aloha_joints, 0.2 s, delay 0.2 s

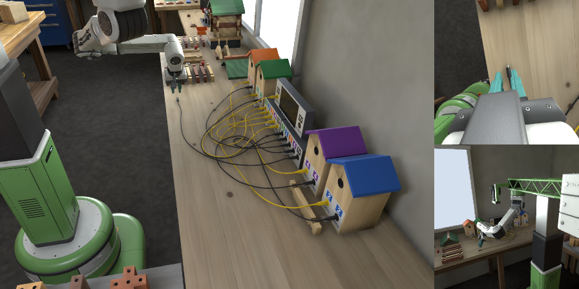R joints -127 68 107 117 -38 -85 -88, 480 390 66, -1 42 -91, 100 2 0, 21. Torso joints 527. Base. Camera 422 -940 712, 15 79 -60, 98 -19 0
[-2.215, 1.179, 1.871, 2.045, -0.655, -1.476, -1.531, 0.22, 0.527, 0.000, 0.000, 0.000]

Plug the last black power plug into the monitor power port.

[-2.212, 1.146, 1.904, 2.010, -0.606, -1.446, -1.533, 0.18, 0.527, 0.000, 0.000, 0.000]
